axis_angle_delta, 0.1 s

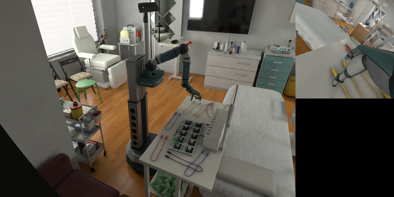R 495 190 890, 3 16 -99, 98 18 6, 55, tips 15 -4 125, 15 89 123, 6 43 74. Base. Camera 770 -1611 1915, -37 79 -49, 91 41 -3

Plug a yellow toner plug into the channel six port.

position: 0.8 -0.4 -0.9; rotation: 0.67 -0.03 -0.75 19.4; gripper: 4.3; thumb: 0.0 0.6 -0.1; index: 0.1 -1.2 -1.6; middle: 0.0 0.0 0.0
